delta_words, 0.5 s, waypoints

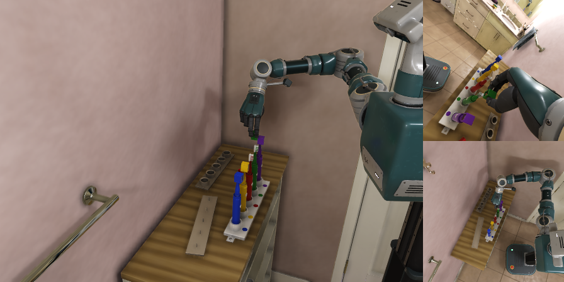R 160 568 1159, 0 100 0, -32 0 -95, 14, tips 15 31 124, 24 59 126, 6 60 125, -10 42 56, -22 41 51. Base. Camera 1703, 0 46 89, 100 -1 0

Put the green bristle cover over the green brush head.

R right 8 down 13 near 7 cw 2 close 14t503525490i497487495m500489495r500499500l501499501 B500500500
